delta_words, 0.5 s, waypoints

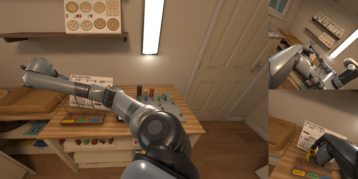R -483 342 515, -34 94 -1, 15 7 99, 4, tips 16 32 123, 25 60 124, 6 45 63, -14 42 57. L -243 30 -293, 67 24 70, 72 1 -70, 96, tips 17 13 122, 29 -106 123, 6 -107 125, -18 -107 121. Base. Head -62 34. Camera 663, 0 56 83, 100 0 0

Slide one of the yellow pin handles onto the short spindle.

R left 19 down 1 away 5 tipaway 1 tipleft 1 close 4t503511497i499489496m500500500r500500500 L right 0t500500500 B500500500 E501500
